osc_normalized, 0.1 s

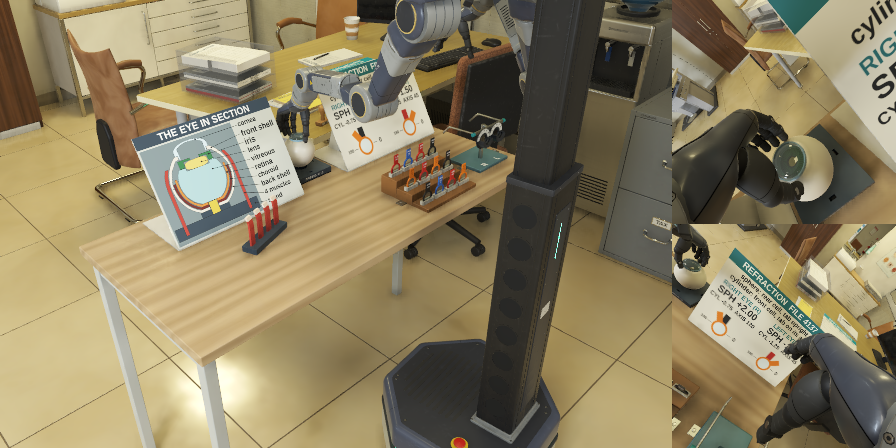R 349 -349 348, 0 0 -100, 100 0 0, 96, tips 15 -12 123, 21 106 124, 4 106 125, -13 107 122, -28 104 102. L 650 11 128, 0 -1 -100, -96 27 0, 59, tips 15 -10 124, 21 -84 126, 4 -84 125, -12 -83 122, -28 -85 110. Base. Camera -599 1264 891, 56 -64 -52, -76 -65 -2

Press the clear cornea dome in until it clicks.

[0.000, 0.000, 0.000, 0.000, 0.000, 0.000, -1.00, 0.000, 0.000, 0.000, 0.000, 0.000, 0.000, 0.000, 0.000, 0.000, 0.000, 0.000, 0.000, 0.000, 0.000, 0.000, 0.002, -0.001, 0.004, 0.000, 0.000, 0.000, -0.23, 0.000, 0.000, 0.000, 0.000, 0.000, 0.000, 0.000, 0.000, 0.000, 0.000, 0.000, 0.000, 0.000, 0.000, 0.000, 0.000, 0.000, 0.000]
